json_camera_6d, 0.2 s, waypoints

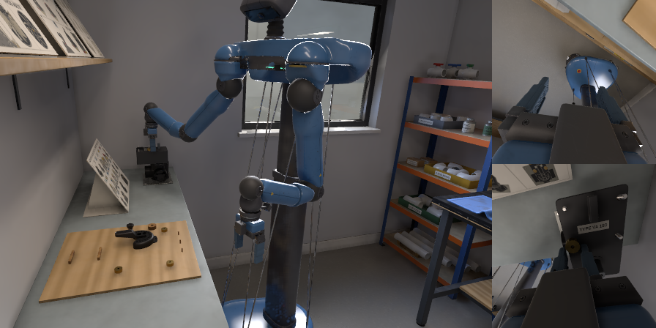R -531 -89 1827, -4 95 30, -31 -29 90, 28. L 7 286 1052, -4 95 29, -61 -26 75, 94. Base. Camera 1541, 4 -95 -30
{"right": {"position": [-0.531, -0.089, 1.827], "rotation": [-0.950, 0.056, -0.306, -0.309, -0.293, 0.905], "gripper": 0.028}, "left": {"position": [0.007, 0.286, 1.052], "rotation": [-0.793, 0.149, -0.590, -0.607, -0.257, 0.752], "gripper": 0.094}, "base": [0.000, 0.000, 0.000]}

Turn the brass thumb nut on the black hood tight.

{"right": {"position": [-0.550, -0.089, 1.826], "rotation": [-0.950, 0.058, -0.306, -0.309, -0.293, 0.905], "gripper": 0.028}, "left": {"position": [0.007, 0.287, 1.051], "rotation": [-0.794, 0.150, -0.590, -0.607, -0.258, 0.751], "gripper": 0.094}, "base": [-0.001, 0.001, 0.000]}
